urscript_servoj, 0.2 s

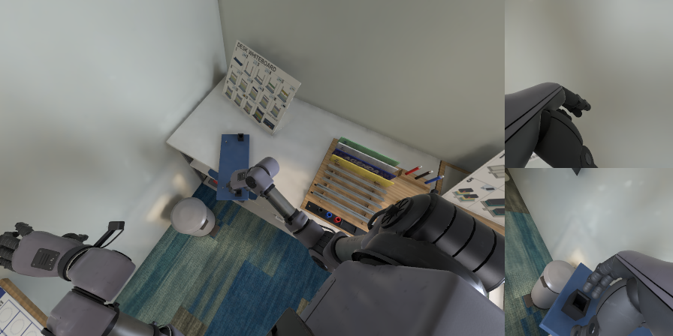R joints -5 -3 106 23 -76 -49, 415 -179 64, 0 -2 -100, 69 73 -1, 46, tips 15 16 124, 23 78 125, 5 78 125, -11 40 66, -27 37 59. L joints 9 4 132 149 66 -149, 560 273 397, 65 28 -71, -56 -45 -69, 96, tips 15 12 123, 26 -105 124, 5 -106 125, -16 -106 122, -40 -102 103. Torso joints 579. Base. Camera 202 -41 869, 29 -28 -92, -70 -71 0
servoj([-0.0855, -0.0588, 1.8543, 0.3997, -1.3260, -0.8466]) # right
rq_move(132) # right
set_thumb([0.015, 0.016, 0.124]) # right
set_index([0.023, 0.078, 0.125]) # right
set_middle([0.005, 0.078, 0.125]) # right
set_ring([-0.011, 0.040, 0.066]) # right
set_little([-0.027, 0.037, 0.059]) # right
servoj([0.1529, 0.0757, 2.3007, 2.5962, 1.1558, -2.6032]) # left
rq_move(0) # left
set_thumb([0.015, 0.012, 0.123]) # left
set_index([0.026, -0.105, 0.124]) # left
set_middle([0.005, -0.106, 0.125]) # left
set_ring([-0.016, -0.106, 0.122]) # left
set_little([-0.040, -0.102, 0.103]) # left
set_torso([0.579])
set_base([0.000, 0.000, 0.0000])

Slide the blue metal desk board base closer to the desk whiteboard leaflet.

servoj([-0.0786, -0.1021, 1.8175, 0.3502, -1.2904, -0.8412]) # right
rq_move(131) # right
set_index([0.024, 0.078, 0.125]) # right
set_ring([-0.012, 0.040, 0.066]) # right
servoj([0.1516, 0.0747, 2.3011, 2.5963, 1.1551, -2.6031]) # left
set_base([0.000, 0.000, 0.0004])
